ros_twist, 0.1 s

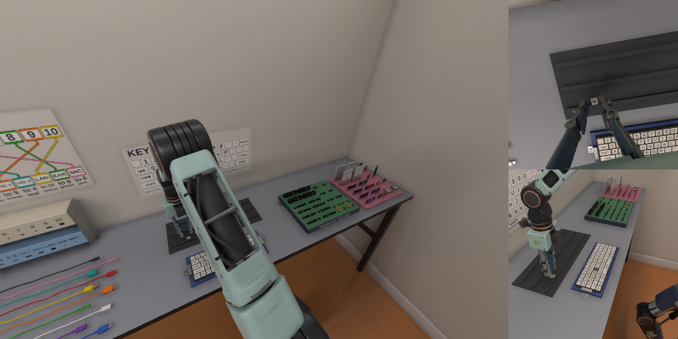R 591 17 53, -1 0 -100, -6 -100 0, 25. Camera -7 84 716, 68 -47 -56, -57 -82 0

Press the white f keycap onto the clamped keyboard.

twist: {linear: {x: 0.002, y: -0.013, z: -0.081}, angular: {x: 0.00, y: 0.00, z: 0.00}}
gripper: {position: 0.025}
